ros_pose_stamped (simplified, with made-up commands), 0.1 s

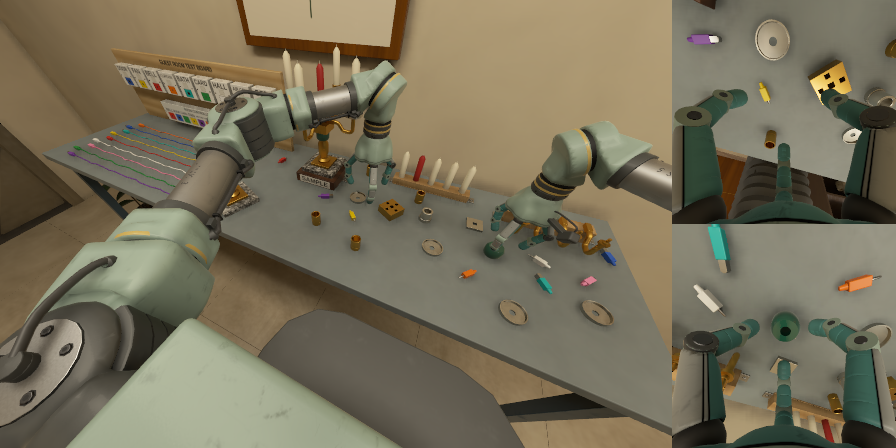R 594 -187 64, 1 0 -100, 0 100 0, 63, tips 0 -40 147, 34 20 147, -34 20 147. L 584 172 113, -1 1 -100, 81 -58 -1, 91, tips 0 54 146, 46 -27 146, -46 -27 147. Base. Camera 99 35 496, 61 30 -73, 44 -90 0
right_pose: {position: {x: 0.5937, y: -0.1870, z: 0.0643}, orientation: {x: 0.002, y: 1.000, z: 0.001, w: 0.003}}
right_gripper: {position: 0.0633}
right_thumb: {thumb_x: 0.0000, thumb_y: -0.0399, thumb_z: 0.1465}
right_index: {index_x: 0.0343, index_y: 0.0199, index_z: 0.1467}
right_middle: {middle_x: -0.0341, middle_y: 0.0197, middle_z: 0.1466}
left_pose: {position: {x: 0.5841, y: 0.1721, z: 0.1129}, orientation: {x: -0.890, y: -0.456, z: 0.000, w: 0.006}}
left_gripper: {position: 0.0913}
left_thumb: {thumb_x: 0.0000, thumb_y: 0.0540, thumb_z: 0.1464}
left_index: {index_x: 0.0462, index_y: -0.0270, index_z: 0.1464}
left_middle: {middle_x: -0.0462, middle_y: -0.0267, middle_z: 0.1465}
base: {forward: 0.0000, left: 0.0000, turn_left: 0.000}

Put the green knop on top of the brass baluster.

right_pose: {position: {x: 0.5936, y: -0.1869, z: 0.0644}, orientation: {x: 0.001, y: 1.000, z: 0.001, w: 0.002}}
right_gripper: {position: 0.0634}
right_thumb: {thumb_x: 0.0000, thumb_y: -0.0399, thumb_z: 0.1461}
right_index: {index_x: 0.0341, index_y: 0.0204, index_z: 0.1468}
right_middle: {middle_x: -0.0341, middle_y: 0.0197, middle_z: 0.1468}
left_pose: {position: {x: 0.6171, y: 0.1203, z: 0.0775}, orientation: {x: -0.884, y: -0.468, z: -0.004, w: 0.002}}
left_gripper: {position: 0.0919}
left_thumb: {thumb_x: 0.0000, thumb_y: 0.0542, thumb_z: 0.1464}
left_index: {index_x: 0.0465, index_y: -0.0273, index_z: 0.1464}
left_middle: {middle_x: -0.0464, middle_y: -0.0269, middle_z: 0.1465}
